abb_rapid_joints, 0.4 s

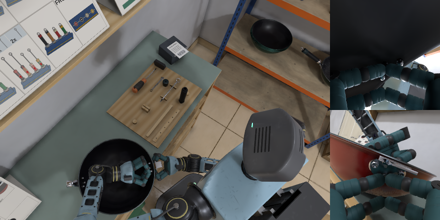R joints -23 -3 -38 91 122 -36 -72, 298 178 51, 44 87 23, 78 -50 38, 0, tips 19 -7 110, 19 8 109, -19 6 111, -19 -7 112. L joints 57 73 -96 101 -24 78 -78, 275 181 83, -46 -87 -17, 57 -44 69, 0, tips 19 7 110, 19 -7 109, -19 -5 108, -19 5 108. Torso joints 726. Base. Camera 105 348 1090, 32 -34 -88, -60 -80 9
T_ROB_R: MoveAbsJ [-23.1,-3.2,-38.2,91.4,122.0,-36.3,-72.2], vmax, fine, tool0;
T_ROB_R: g_MoveTo 0.0;
T_ROB_R: Set_thumb [18.6,-7.3,109.6];
T_ROB_R: Set_index [18.6,7.7,109.4];
T_ROB_R: Set_middle [-18.6,6.0,110.5];
T_ROB_R: Set_ring [-18.6,-6.8,111.7];
T_ROB_L: MoveAbsJ [56.8,72.7,-96.3,100.9,-23.8,78.4,-78.3], vmax, fine, tool0;
T_ROB_L: g_MoveTo 0.0;
T_ROB_L: Set_thumb [18.6,7.0,109.7];
T_ROB_L: Set_index [18.6,-6.6,109.2];
T_ROB_L: Set_middle [-18.6,-4.8,108.0];
T_ROB_L: Set_ring [-18.6,5.1,107.9];
Set_torso [726.2];
Set_base [0.0,0.0,0.0];

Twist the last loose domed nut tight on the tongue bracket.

T_ROB_R: MoveAbsJ [-23.0,-3.2,-38.3,91.4,122.0,-36.2,-72.0], vmax, fine, tool0;
T_ROB_R: g_MoveTo 0.4;
T_ROB_R: Set_thumb [18.6,-3.3,107.0];
T_ROB_R: Set_index [18.6,1.3,104.9];
T_ROB_R: Set_middle [-18.6,3.7,109.1];
T_ROB_R: Set_ring [-18.6,-4.7,110.7];
T_ROB_L: MoveAbsJ [56.7,72.7,-96.1,100.9,-24.2,78.5,-79.9], vmax, fine, tool0;
T_ROB_L: Set_thumb [18.6,-3.4,100.9];
T_ROB_L: Set_index [18.6,8.4,96.0];
T_ROB_L: Set_middle [-18.6,8.1,97.0];
T_ROB_L: Set_ring [-18.6,-7.7,96.9];
Set_base [0.0,-0.1,0.0];
